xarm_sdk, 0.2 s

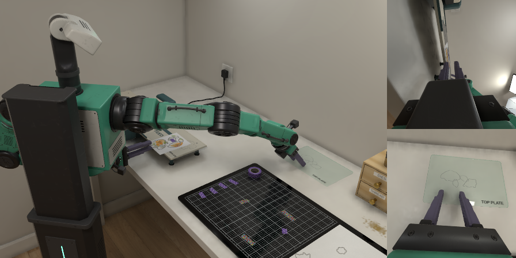R 370 -712 17, 44 -48 -76, -74 -68 0, 39. L 299 -142 69, 71 -70 0, -1 0 100, 13. Camera -912 -535 841, 86 15 -49, 17 -98 0
right.set_servo_cartesian([370.0, -711.7, 17.4, 179.8, -40.8, -47.4])
right.set_gripper_position(418)
left.set_servo_cartesian([298.7, -142.0, 68.5, 89.8, -0.2, 45.2])
left.set_gripper_position(140)

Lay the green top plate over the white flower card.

right.set_servo_cartesian([375.3, -688.4, 8.9, 179.8, -37.7, -47.9])
right.set_gripper_position(421)
left.set_servo_cartesian([303.9, -146.7, 68.1, 89.9, -0.2, 45.2])
